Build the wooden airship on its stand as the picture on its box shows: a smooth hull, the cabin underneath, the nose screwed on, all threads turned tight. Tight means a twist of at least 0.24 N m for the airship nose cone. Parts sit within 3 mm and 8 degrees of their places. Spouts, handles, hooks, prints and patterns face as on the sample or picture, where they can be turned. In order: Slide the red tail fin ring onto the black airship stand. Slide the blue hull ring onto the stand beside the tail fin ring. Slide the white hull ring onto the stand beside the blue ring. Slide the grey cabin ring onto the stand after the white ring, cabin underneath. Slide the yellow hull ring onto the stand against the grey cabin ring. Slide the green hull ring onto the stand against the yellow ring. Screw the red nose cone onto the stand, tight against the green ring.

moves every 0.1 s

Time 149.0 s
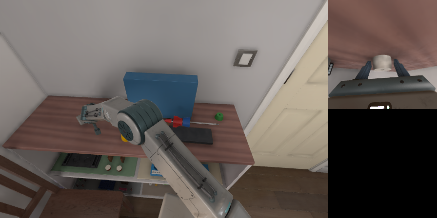C546 R400661389455570555423500436065e490577312 E517546

R501500500500500500497
hold
R500500500500500500497
hold
R500500500500500500497
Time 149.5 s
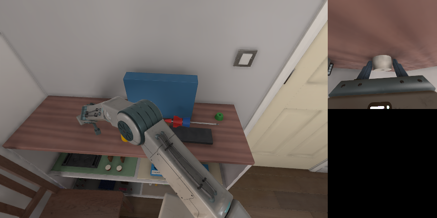C546 R400661389455570555423500436056e490577312 E517546

hold
R501499500500500500497
hold
R500500500500500500497
hold
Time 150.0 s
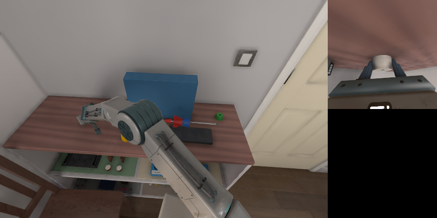C546 R400661389455570555423500436053e490577312 E517546

R501497499
R502493497
R504486495
R506479492
R507474491
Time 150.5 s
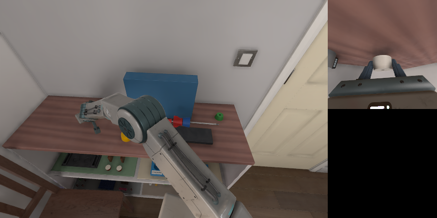C546 R402654387455570555423500436053e492572311 E517546

R507475491
R505483494
R503493497
R501499499
hold
hold
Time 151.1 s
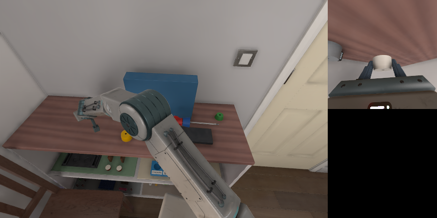C546 R404648384455570555423500436053e494566308 E517546

hold
hold
R501499501
hold
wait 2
R506495498500500499500
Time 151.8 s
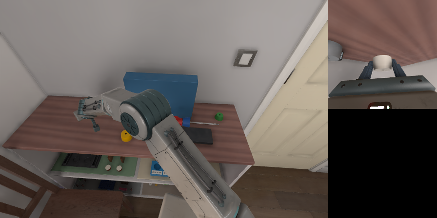C546 R404648385455570555423500436053e495566309 E517546

R514490497501500496500
R529484494501501491500
R543482492501502486500
R552480490502503484500
R555480489502502484500
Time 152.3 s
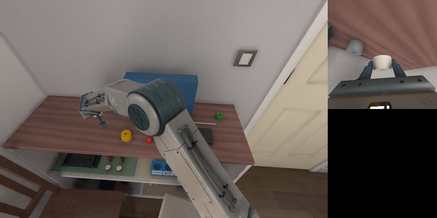C546 R421641381469576557423515439053e502554303 E517546

R555481489501502484500
R556482490500502484500
R556482490500502485500
R556482489500502486500
R558483490500502486500
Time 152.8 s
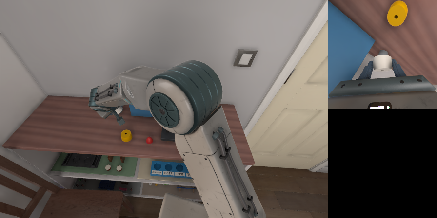C546 R450631376492580559427536441053e514540294 E517546

R557483490500501485500
R557484491500501485500
R558484491500501485500
R558485491500502485500
R558486490500502485500
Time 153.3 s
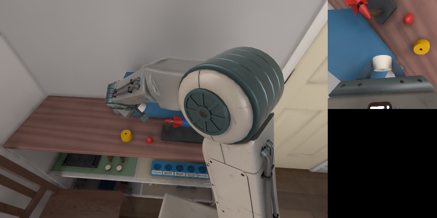C546 R480623371514579560438554443053e526531284 E517546

R558488490499502485500
R559488491499502485500
R559490492499501485500
R558491491499501485500
R559493491499502485500
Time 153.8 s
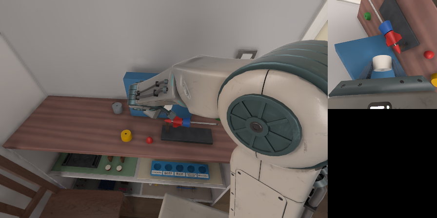C546 R508617367534574558452567443053e535525275 E517546

R559495491499502485500
R559498491498502485500
R558500492498501485500
R557504492497501486500
R557508492497502486500
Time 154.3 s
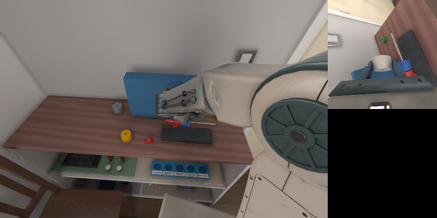C546 R542617362555563555471576442053e541523271 E517546

R556513492497502486500
R553518493496501487500
R550524493494501488500
R546529494494502489500
R535531495493501490500
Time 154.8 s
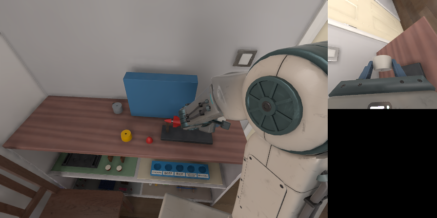C546 R569627358570552548488576436053e541526280 E517546

R523529497493501492500
R509521498495501495500
R499513499
R497506499499500499500
hold
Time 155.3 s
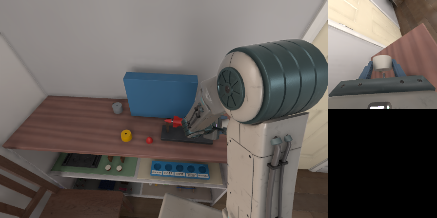C546 R575637358575550544493572430053e538531291 E517546

hold
hold
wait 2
R498500500500500500496
R496500499500500500509
R495500499
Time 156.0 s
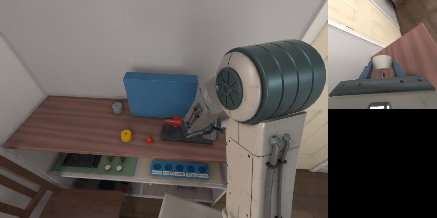C546 R574637357575550544493571430053e538531291 E517546

R495500500
R495500501
R496500501
R496499500
R496499500
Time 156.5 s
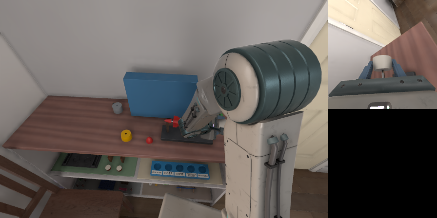C546 R571637357575550544493571430053e537531291 E517546

R496499500
R496500500
R495501501
R495501501
R496500501
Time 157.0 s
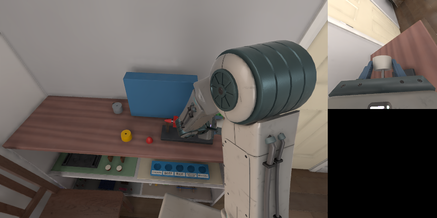C546 R569637358575550544493571430053e536531292 E517546

R496499501
R496499501
R496500500
R497500500
hold
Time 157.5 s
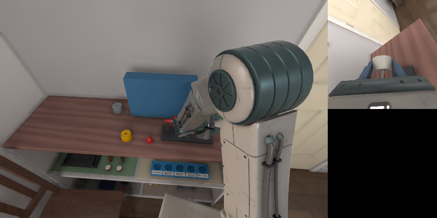C546 R567637358575550544493571430053e535532292 E517546

hold
hold
R498500500
R495500500
R489499501500500501500
R484499501500498502500
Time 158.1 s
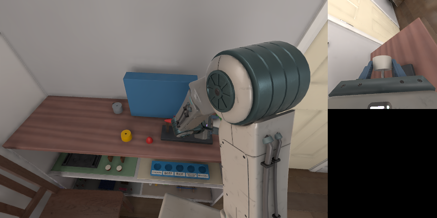C546 R565637358575550544493571430053e534532291 E517546

R481499502501494506500
R481499502501491509500
R483499501501489511500
R483499501502488512500
R482499502502487513500
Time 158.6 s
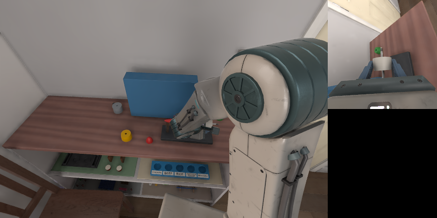C546 R555637359558560555493571430053e538528283 E517546

R482499502501487512500
R483499501501488512500
R483500501501488512500
R484500501501489511500
R485499501501491510500
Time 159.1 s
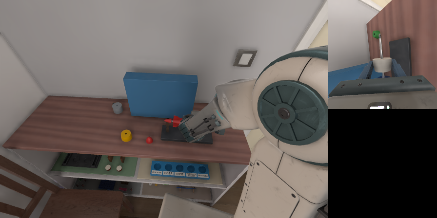C546 R547637360533568566493571430053e543524274 E517546

R485500501501493507500
R486500501501496504500
R489500501500498502500
R493500501
R497500500
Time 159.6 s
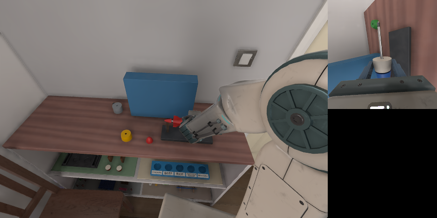C546 R540637360521570569493571430053e544524273 E517546

hold
hold
hold
R500501500500500500516
hold
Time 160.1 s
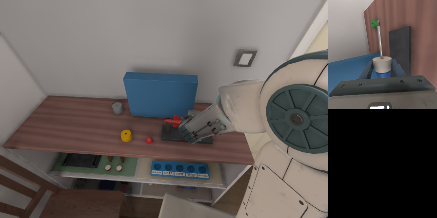C546 R539637360520569569493571430053e544524273 E517546

hold
hold
R499496498
R496491495500501501500
R487486491501502505500
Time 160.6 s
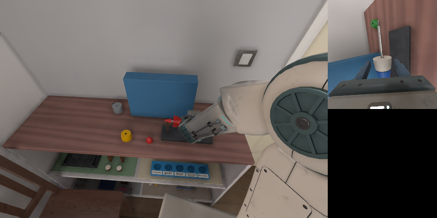C546 R539635359520570569492571430069e544523271 E517546

R473483488502505510500
R462485488502508513500
R455490491501509515500
R452495495501510516500
R448498498501510517500
